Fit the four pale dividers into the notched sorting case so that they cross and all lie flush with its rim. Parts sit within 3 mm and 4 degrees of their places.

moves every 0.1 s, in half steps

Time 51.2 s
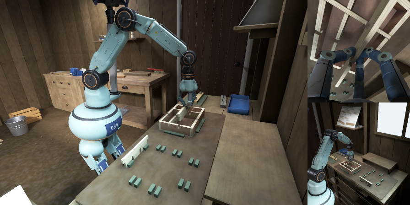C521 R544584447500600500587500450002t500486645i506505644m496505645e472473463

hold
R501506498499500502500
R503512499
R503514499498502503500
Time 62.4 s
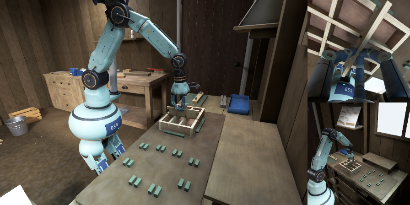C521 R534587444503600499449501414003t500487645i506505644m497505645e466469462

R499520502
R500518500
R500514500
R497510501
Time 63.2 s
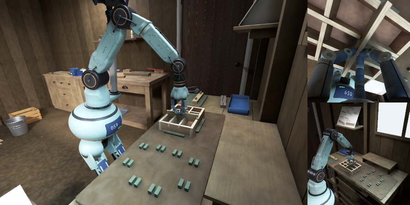C521 R534592444503600499449501414003t500487645i506505644m497505645e469471461

R504510498502500504500
hold
R500502500
hold
hold
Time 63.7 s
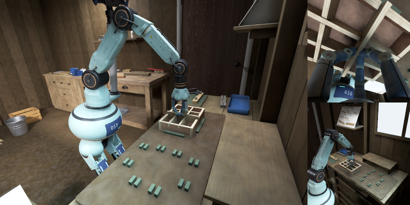C521 R534594444501600500449501414003t500487645i506505644m497505645e471472461

R500510500
R500520500
R500520500
R500514500
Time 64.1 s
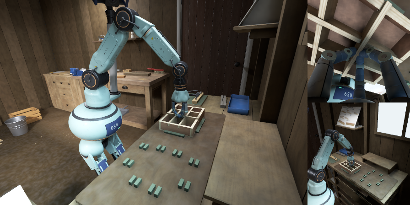C521 R534597444501600500449501414003t500487645i506505644m497505645e472474460

hold
hold
hold
Rt500515492i484490488m517488487
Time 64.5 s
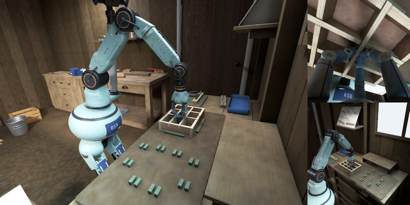C521 R534598444501600500449501414003t500487645i506505644m497505645e472474460

R500498500t500499500i499500500m501500500
R501494498t500498500i502501500m498501500
R501488498t500497500i503502500m497502500
R500472500t500491500i509505501m487506500
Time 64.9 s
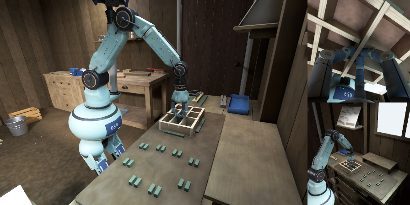C521 R534596444501600500449501414010t500483646i509507644m493507646e472474460

R499452502t500476500i520511502m476512501
R493434503498500496500i522511502m475512501
R484426507497500489500t500488500
R465438511495500478500i509504500m491503500
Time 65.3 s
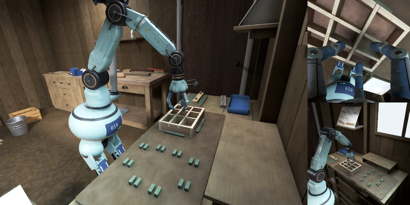C521 R532582445508600499449503414059t500461646i531518647m468519647e463467463

R449454513491500469500
R441460515489500465500
R440460517489500465500
R439460519489500465500
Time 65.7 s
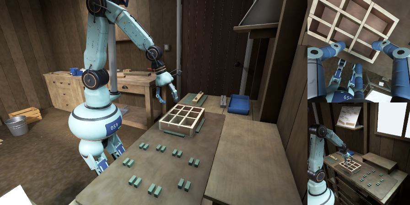C521 R520572448534594491451509414062t500461647i533519647m466519647e440455469

R439460519489500468500
R448466515493500477500
R463476510497500486500
R481488505
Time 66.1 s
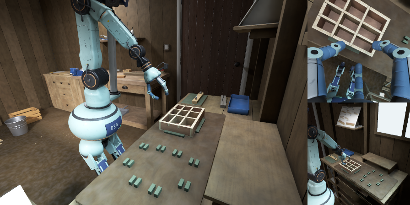C521 R510565451549586486452513413062t500461647i533519647m466519647e420451475

R493496503498500499500
hold
hold
hold
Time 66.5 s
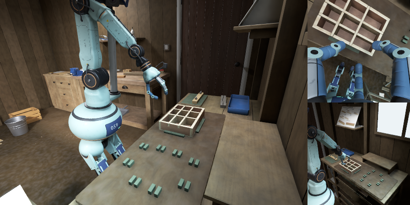C521 R510565451549586486453513413062t500461647i533519647m466519647e418451475

hold
hold
hold
hold
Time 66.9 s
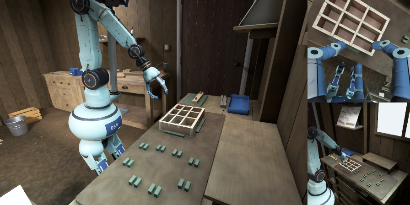C521 R510565451549586486452513413062t500461647i533519647m466519647e418451475

hold
hold
hold
hold
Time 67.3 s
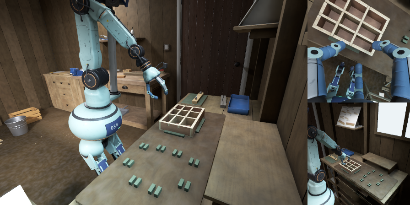C521 R510565451549586486452513413062t500461647i533519647m466519647e418451475

done
